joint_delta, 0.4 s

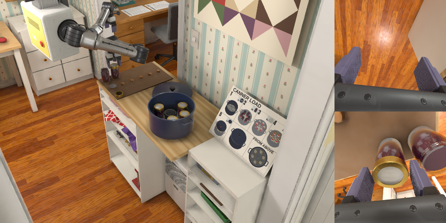R joints 63 28 -96 118 -120 85 18, 357 -59 954, 0 0 -100, -97 26 0, 64. L joints 46 -10 33 79 -33 -114 -33, 596 338 1024, 0 0 -100, 0 -100 0, 94. Torso joints 551. Base. Camera -654 -1792 2083, 52 60 -62, 76 -66 0

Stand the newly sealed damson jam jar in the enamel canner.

R496500498497492495499455 B500500500
